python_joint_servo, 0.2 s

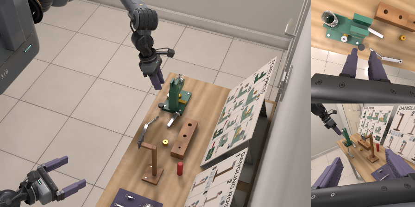R joints -44 73 21 127 -15 26 -125, 410 -244 1057, 49 85 -21, 86 -50 0, 94. L joints 59 60 -63 116 -81 -27 -37, 481 291 953, 33 -3 -94, 9 -99 7, 26. Torso joints 447. Base. Camera 887 -755 2114, -25 61 -75, 93 37 0
right.servo_j([-0.777, 1.271, 0.370, 2.210, -0.269, 0.446, -2.177])
right.gripper.move(0.094)
left.servo_j([1.028, 1.049, -1.099, 2.018, -1.414, -0.477, -0.648])
left.gripper.move(0.026)
torso.move(0.447)
base.move(0.000, 0.000, 0.000)

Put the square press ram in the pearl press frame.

right.servo_j([-0.779, 1.271, 0.376, 2.210, -0.271, 0.447, -2.174])
left.servo_j([1.270, 0.929, -1.411, 1.967, -1.460, -0.510, -0.262])
torso.move(0.445)
